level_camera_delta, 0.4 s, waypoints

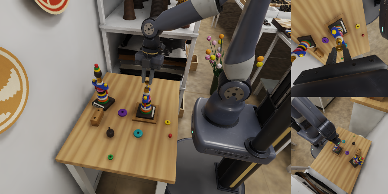R 18 460 599, -7 98 -16, 93 0 -36, 21. Base. Camera 677, 2 68 73, 100 -2 0

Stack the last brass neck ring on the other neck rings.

R500520499500500500491 B500500500
